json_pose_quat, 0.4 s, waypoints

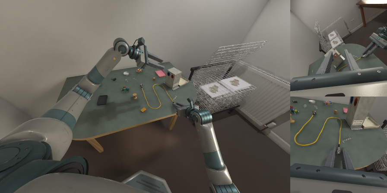R 663 -49 20, 70 44 -57, 53 -85 0, 22. L 711 104 301, 50 -72 -47, -86 -35 -38, 45. Base. Camera 133 26 594, 67 21 -71, 30 -95 0
{"right": {"position": [0.663, -0.049, 0.020], "rotation": [0.129, -0.852, -0.243, -0.445], "gripper": 0.022}, "left": {"position": [0.711, 0.104, 0.301], "rotation": [0.133, 0.654, -0.556, 0.496], "gripper": 0.045}, "base": [0.000, 0.000, 0.000]}

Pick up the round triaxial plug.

{"right": {"position": [0.664, -0.051, 0.027], "rotation": [0.130, -0.848, -0.256, -0.446], "gripper": 0.000}}
